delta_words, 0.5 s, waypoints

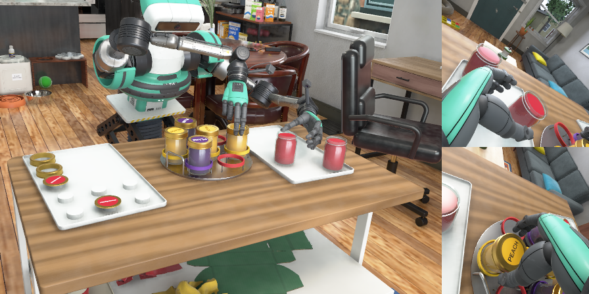R 82 470 1349, -2 100 -2, -2 -2 -100, 79, tips 15 0 124, 24 93 125, 7 94 125, -10 41 65, -22 39 59. L 268 490 1366, -70 24 -67, -69 1 72, 83, tips 15 2 125, 21 -95 126, 4 -96 125, -13 -96 121, -28 -97 106. Base. Camera 580, 2 37 93, 100 -6 0

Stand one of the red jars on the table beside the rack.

R left 49 up 31 near 53 cw 1 close 6t500503500i500497500m499497500r500500501l500500499 L left 31 down 30 near 31 open 1i500500500r500501500l500500500 B500500500
